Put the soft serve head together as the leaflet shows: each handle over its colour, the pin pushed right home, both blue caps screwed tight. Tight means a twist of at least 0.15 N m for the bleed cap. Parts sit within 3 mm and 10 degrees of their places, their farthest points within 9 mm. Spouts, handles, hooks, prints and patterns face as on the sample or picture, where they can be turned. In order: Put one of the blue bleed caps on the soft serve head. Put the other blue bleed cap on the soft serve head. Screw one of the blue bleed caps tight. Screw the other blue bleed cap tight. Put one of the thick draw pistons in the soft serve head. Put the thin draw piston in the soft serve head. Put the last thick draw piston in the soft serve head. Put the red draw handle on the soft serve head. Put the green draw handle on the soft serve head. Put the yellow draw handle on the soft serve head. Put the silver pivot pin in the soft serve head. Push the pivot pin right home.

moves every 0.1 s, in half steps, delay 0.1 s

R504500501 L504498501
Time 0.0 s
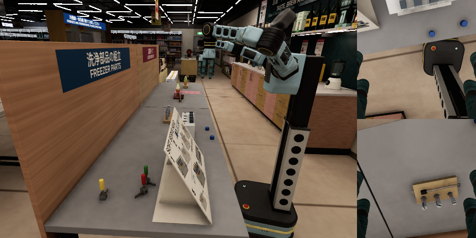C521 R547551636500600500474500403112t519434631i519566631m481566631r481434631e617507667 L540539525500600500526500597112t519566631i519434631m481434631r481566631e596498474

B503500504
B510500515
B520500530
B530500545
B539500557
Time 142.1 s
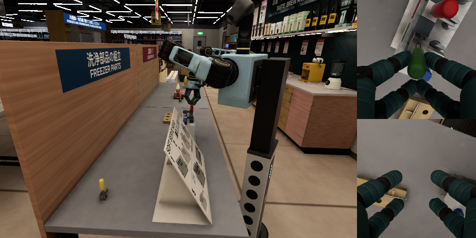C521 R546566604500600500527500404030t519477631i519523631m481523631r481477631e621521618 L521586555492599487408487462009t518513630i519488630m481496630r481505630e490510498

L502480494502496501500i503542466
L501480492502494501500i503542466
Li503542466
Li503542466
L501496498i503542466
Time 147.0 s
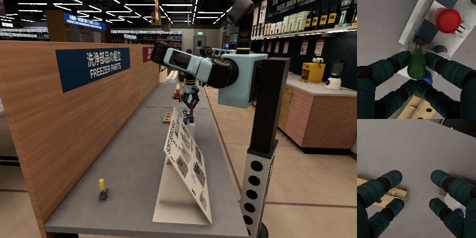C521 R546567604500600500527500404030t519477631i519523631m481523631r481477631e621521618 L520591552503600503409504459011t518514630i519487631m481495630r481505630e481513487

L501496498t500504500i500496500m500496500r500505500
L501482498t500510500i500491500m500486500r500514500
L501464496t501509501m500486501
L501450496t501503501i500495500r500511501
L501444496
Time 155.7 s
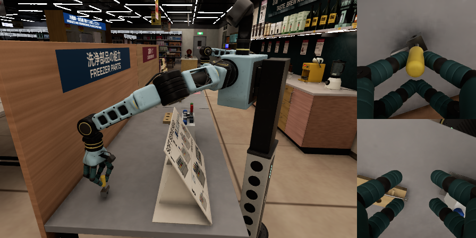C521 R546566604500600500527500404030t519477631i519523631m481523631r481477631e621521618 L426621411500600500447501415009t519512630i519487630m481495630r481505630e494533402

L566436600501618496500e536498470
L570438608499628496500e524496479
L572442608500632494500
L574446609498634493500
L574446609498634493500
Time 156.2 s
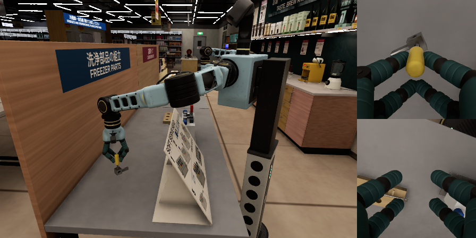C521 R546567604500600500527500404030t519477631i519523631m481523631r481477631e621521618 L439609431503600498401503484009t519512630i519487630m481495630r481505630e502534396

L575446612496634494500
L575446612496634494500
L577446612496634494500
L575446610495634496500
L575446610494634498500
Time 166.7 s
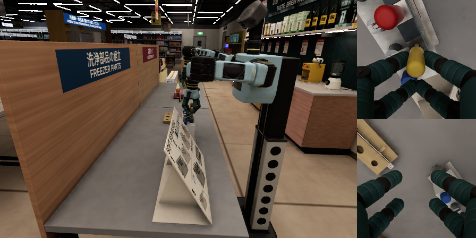C521 R518567596500600500572500431030t519477631i519523631m481523631r481477631e575521646 L518591521497600501587503450010t519513630i519487630m481495630r481505630e522524444

L503494499t500503500i500496500m500496500r500504500
L503480497t500508500i500493500m500489500r500511500
L503462497t500511500i500491500m500487500r500514500
L501448496t500506501i500495501m500488501
L503446497t499501501r500507501
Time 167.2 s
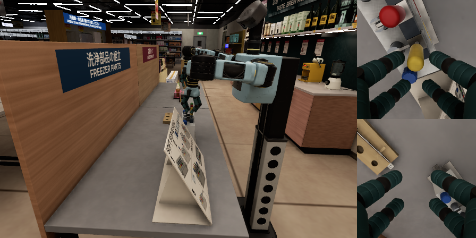C521 R518567596500600500572500431030t519477631i519523631m481523631r481477631e575521646 L518587520496600501587503450029t519523630i519478631m481483630r481517630e523523444

L503460499r500504501
L503478499m500498500
hold
Lm500499500
hold
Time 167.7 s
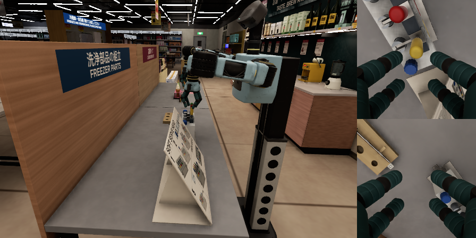C521 R518567596500600500572500431030t519477631i519523631m481523631r481477631e575521646 L518581521497600501587503450029t518522631i519477631m481478631r481522631e523520444

hold
R492518516497492501500t500496500i500504500m500504500r500496500 L499482480500494500500
R481542540494482504500 L496464458501486498500
R464574570491468507500 L491450418501472498500
R454596592488456510500 L488444385501460498500e552480395
R447610606485450512500 L485442359499450497500e570482381
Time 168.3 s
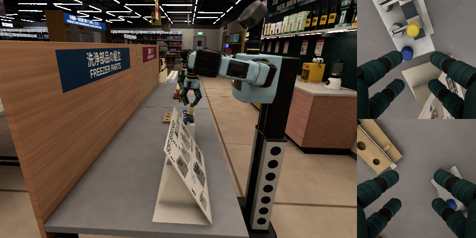C521 R513575604498600495580499440037t519473631i519527631m481527631r481473631e578524648 L517575513497600501591503459029t518522631i519477631m481478631r481522631e525518438

R444616614483446513500 L482440347499446497500
R443620618483446513500 L482440343499446497500
R442622620481446510500 L480440342499444497500
R443622618482446508500 L482442343499444497500
R445620612482448508500 L482444347498446495500
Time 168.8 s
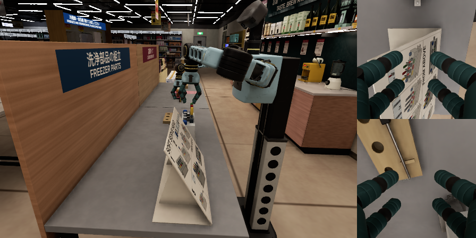C521 R501599627497598480597498475038t519473631i519527631m481527631r481473631e579530648 L513562481498600501600502496029t518522631i519477631m481478631r481522631e543517413

R456610588487456508500 L486452366497454497500
R470594561491468507500 L490460392499464497500
R484560533496482505500 L495476430
R495530515 L498486463498490499500
hold
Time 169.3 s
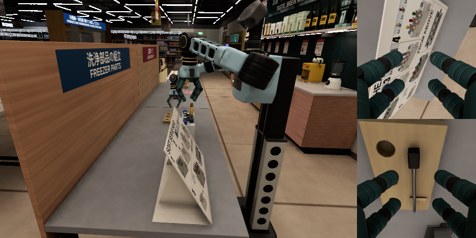C521 R493619641501595470600499501038t519473631i519527631m481527631r481473631e563537642 L510554458500600501597500523029t518522631i519477631m481478631r481522631e558520402

hold
L502500501
hold
hold
hold
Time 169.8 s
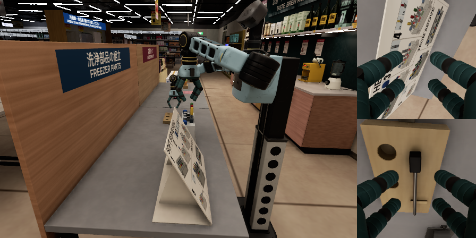C521 R493619642500596471600500501038t519473631i519527631m481527631r481473631e563538642 L510554458500600500597500524029t518522631i519477631m481478631r481522631e559520402

R501496496
hold
hold
hold
R501514496
R501528492498502499500t500505499i500492499m500493499r500508499
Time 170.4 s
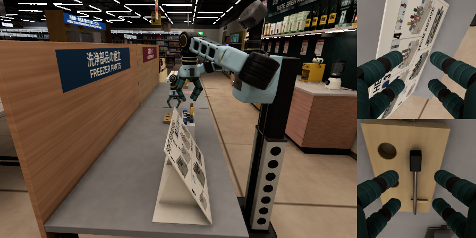C521 R493619642500596471600500501038t519473631i519527631m481527631r481473631e563538642 L510554458500600500597500524029t518522631i519477631m481478631r481522631e559520402

R500542487t500502500i500497500m500498500r500503500
R499548485498504499500t500506499i500490498m500491498r500510498
R498544487t500500501i500501500m500501500r500499500
R500536487m500502501e483512488
R501522492499502502500i500504501 Le499494502
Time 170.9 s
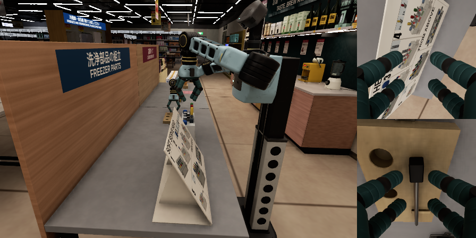C521 R492628639500595469600499499028t519477631i519521630m481522630r481479630e560541639 L510554458500600500597500524029t518522631i519477631m481478631r481522631e559520402

Rt500499500
hold
R503498499500500500500
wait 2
R503500499t500505500i500495500m500495500r500504500
R503502499
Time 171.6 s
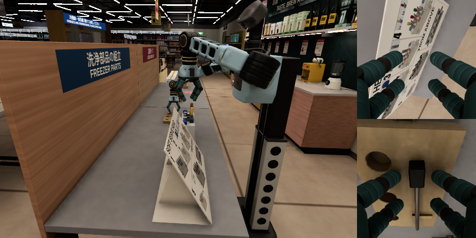C521 R492630639500595469600500498032t519476631i519524631m481525631r481476631e559542639 L510554458500600500597500524029t518522631i519477631m481478631r481522631e559519402

Rt500505500i500495500m500495500r500504500
Rt500505500i500495500m500495500r500504500
R502498501t500505500i500495500m500495500r500504500
Rt500505500i500495500m500495500r500504500
Rt500505500i500495500m500495500r500504500
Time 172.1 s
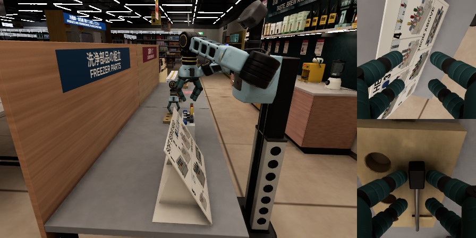C521 R492631639500595469600500498017t519484631i519517631m481517631r481482631e558542639 L510554458500600500597500524029t518522631i519477631m481478631r481522631e559519402

Rt500501500i500499500m500495500r500504501
Rm500495500r500504501
Ri500500499m500495500r500504500
Rm500495500r500506500
Rm500495500r500506500
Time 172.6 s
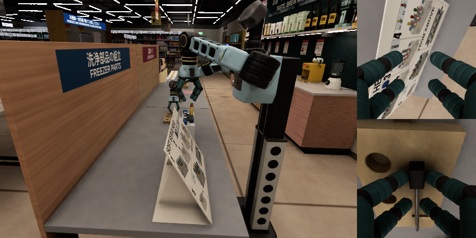C521 R492630639500595469600500498015t519485632i519516632m481510631r481487631e558542639 L510554458500600500597500524029t518522631i519477631m481478631r481522631e559519402

Rm500495500r500505500
Rt500502499m500499499r500501499
Rt500513495i500482493m500483491r500517491
Rt500523488i500466481m500469478r500531478
Rt500529482i500458470m500462467r500539468
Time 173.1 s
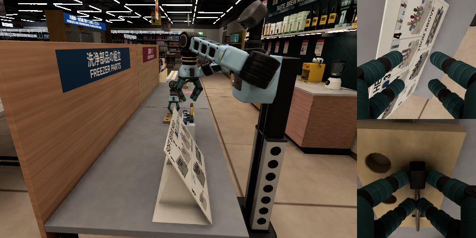C521 R492631639500595469600500498013t519487631i519516631m481505631r481493631e558542639 L510554458500600500597500524029t518522631i519477631m481478631r481522631e559519402

hold
Rt500527484
Ri500458469
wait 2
R508472494
R515444486
